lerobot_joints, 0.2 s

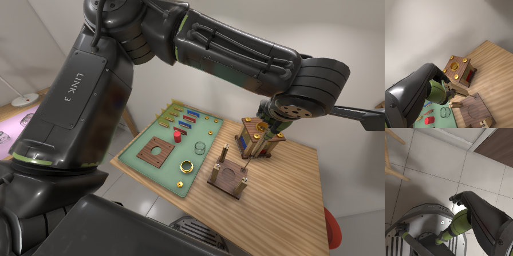R joints -35 14 -4 41 -91 8 -135, -63 -312 445, 37 52 -77, -37 -67 -64, 96, tips 15 -12 123, 21 106 124, 4 106 125, -13 107 122, -28 104 102. L joints 121 3 -97 104 81 -77 94, 400 -111 1133, 1 0 -100, -98 19 -1, 6, tips 16 -31 124, 16 -59 125, 6 -45 63, -10 -42 56, -22 -42 51. Torso joints 457. Base. Head 19 48. Camera 94 23 1425, 63 22 -74, 32 -95 0
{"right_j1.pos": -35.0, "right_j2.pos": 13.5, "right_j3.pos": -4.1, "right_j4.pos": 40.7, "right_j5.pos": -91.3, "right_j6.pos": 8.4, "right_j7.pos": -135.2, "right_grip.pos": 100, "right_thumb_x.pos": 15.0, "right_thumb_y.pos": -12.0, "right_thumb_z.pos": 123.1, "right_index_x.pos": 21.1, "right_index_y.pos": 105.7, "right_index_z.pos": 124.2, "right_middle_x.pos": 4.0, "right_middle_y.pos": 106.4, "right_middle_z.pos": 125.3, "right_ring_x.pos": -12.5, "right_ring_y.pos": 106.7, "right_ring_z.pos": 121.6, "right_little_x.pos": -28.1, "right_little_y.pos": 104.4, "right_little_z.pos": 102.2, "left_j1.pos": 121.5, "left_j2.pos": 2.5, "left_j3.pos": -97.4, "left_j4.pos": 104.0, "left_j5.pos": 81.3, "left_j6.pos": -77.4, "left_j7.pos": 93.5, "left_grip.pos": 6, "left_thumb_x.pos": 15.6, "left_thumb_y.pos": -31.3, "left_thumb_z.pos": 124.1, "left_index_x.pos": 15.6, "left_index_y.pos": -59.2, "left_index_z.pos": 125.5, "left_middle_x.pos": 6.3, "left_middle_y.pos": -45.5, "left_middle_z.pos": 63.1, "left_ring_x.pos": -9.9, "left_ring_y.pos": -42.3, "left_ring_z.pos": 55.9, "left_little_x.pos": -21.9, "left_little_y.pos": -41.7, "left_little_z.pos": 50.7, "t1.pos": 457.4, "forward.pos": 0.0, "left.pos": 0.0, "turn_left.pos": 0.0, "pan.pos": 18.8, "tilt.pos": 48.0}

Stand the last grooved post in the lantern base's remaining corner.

{"right_j1.pos": -35.0, "right_j2.pos": 13.5, "right_j3.pos": -4.1, "right_j4.pos": 40.7, "right_j5.pos": -91.3, "right_j6.pos": 8.4, "right_j7.pos": -135.2, "right_grip.pos": 100, "right_thumb_x.pos": 14.9, "right_thumb_y.pos": -12.0, "right_thumb_z.pos": 123.1, "right_index_x.pos": 21.1, "right_index_y.pos": 105.6, "right_index_z.pos": 124.3, "right_middle_x.pos": 3.9, "right_middle_y.pos": 106.3, "right_middle_z.pos": 125.3, "right_ring_x.pos": -12.6, "right_ring_y.pos": 106.7, "right_ring_z.pos": 121.6, "right_little_x.pos": -28.2, "right_little_y.pos": 104.3, "right_little_z.pos": 102.2, "left_j1.pos": 121.2, "left_j2.pos": 2.5, "left_j3.pos": -97.7, "left_j4.pos": 104.1, "left_j5.pos": 80.9, "left_j6.pos": -77.3, "left_j7.pos": 93.8, "left_grip.pos": 0, "left_thumb_x.pos": 20.2, "left_thumb_y.pos": -65.1, "left_thumb_z.pos": 108.3, "left_index_x.pos": 22.5, "left_index_y.pos": -27.0, "left_index_z.pos": 107.8, "left_middle_x.pos": 6.2, "left_middle_y.pos": -45.4, "left_middle_z.pos": 63.0, "left_ring_x.pos": -10.0, "left_ring_y.pos": -42.2, "left_ring_z.pos": 56.0, "left_little_x.pos": -21.5, "left_little_y.pos": -41.7, "left_little_z.pos": 50.6, "t1.pos": 457.4, "forward.pos": 0.1, "left.pos": -0.1, "turn_left.pos": 0.0, "pan.pos": 18.8, "tilt.pos": 48.0}
